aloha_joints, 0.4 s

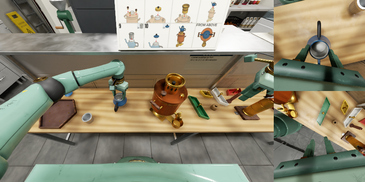R joints 118 88 -104 112 134 -120 20, 377 -463 282, -2 -1 -100, 71 -71 -1, 32. L joints 77 19 -85 73 115 -114 -113, 502 119 98, -19 9 -98, 43 90 0, 64. Torso joints 322. Base. Head 0 52. Camera 148 0 601, 62 0 -78, 0 -100 0
[1.342, 0.335, -1.478, 1.282, 2.012, -1.995, -1.979, 0.58, 2.063, 1.534, -1.811, 1.958, 2.340, -2.094, 0.353, 0.29, 0.322, 0.000, 0.000, 0.000, -0.001, 0.901]

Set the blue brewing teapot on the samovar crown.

[1.389, 0.469, -1.565, 1.637, 2.076, -1.899, -1.512, 0.49, 2.065, 1.534, -1.809, 1.958, 2.343, -2.099, 0.355, 0.29, 0.321, 0.000, 0.000, 0.000, -0.001, 0.901]
